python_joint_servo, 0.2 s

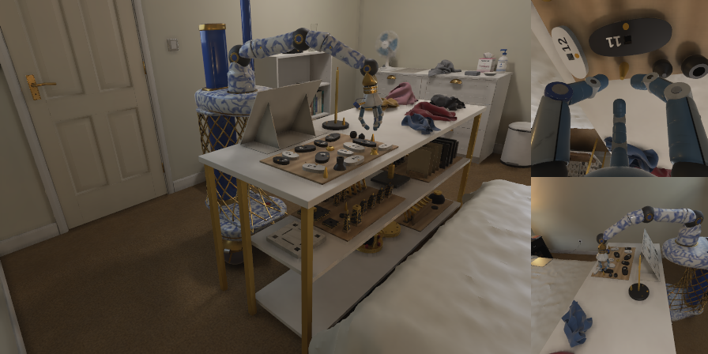R joints -23 72 -5 46 6 53 -121, 688 240 843, 14 5 -99, -76 65 -7, 32, tips 0 -24 147, 21 12 146, -21 12 146. Torso joints 583. Base. Camera 1458 -1053 1249, -70 59 -40, 66 75 -5
arm.servo_j([-0.398, 1.260, -0.086, 0.803, 0.098, 0.930, -2.111])
arm.gripper.move(0.032)
arm.move_thumb(0.000, -0.024, 0.147)
arm.move_index(0.021, 0.012, 0.146)
arm.move_middle(-0.021, 0.012, 0.146)
torso.move(0.583)
base.move(0.000, 0.000, 0.000)

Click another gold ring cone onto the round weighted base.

arm.servo_j([-0.398, 1.291, -0.083, 0.786, 0.097, 0.917, -2.108])
arm.move_index(0.020, 0.012, 0.146)
